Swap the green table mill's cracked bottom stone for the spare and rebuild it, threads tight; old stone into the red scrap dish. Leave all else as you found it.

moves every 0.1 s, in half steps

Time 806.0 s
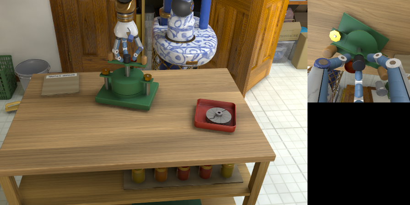C536 R481649522501600500401501516041t500472646i525515646m475514646e520565590

R500500500500382500500
R501500501500382500500
R499500501500382500500
R499498501500380500500
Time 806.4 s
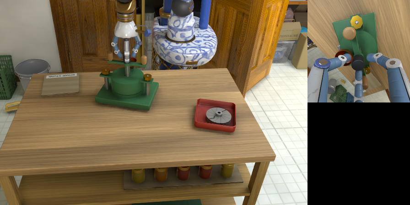C536 R481649522501600500424501435041t500472646i525515646m475514646e517564592

R500498500500382500500e477502513
R500500500500382500500
R500500500500382500500
R503500500501380499500
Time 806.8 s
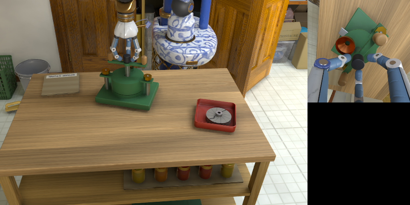C536 R481649522501600500502500400041t500472646i525515646m475514646e513565595

R501500501501380499500
R499500501500382500500
R500500500499382499500
R500500500500382500500
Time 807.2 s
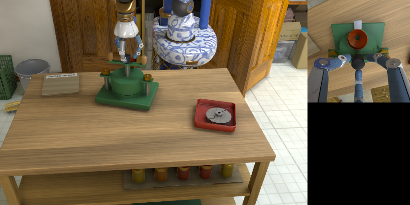C536 R481649522501600500578499438041t500472646i525515646m475514646e509566596

R500500500500382500500e475508512
R501498501500382500500i500499500m501500500
R499498501500382500500t500504500i497497500m504498500
R500500500500382500500
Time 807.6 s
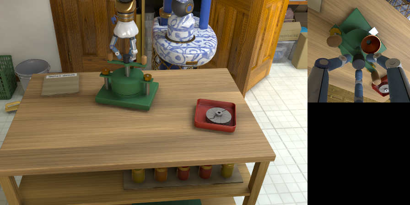C536 R481648522501600500598499520037t500474646i523513646m477513646e504567599

R500500500500396500500t500504500i496498500m504498500
R501500501500420500500t500504500i496498500m504498500
R501500501500450500500t500504500i496498500m504498500
R500500500t500504500i496498500m504498500
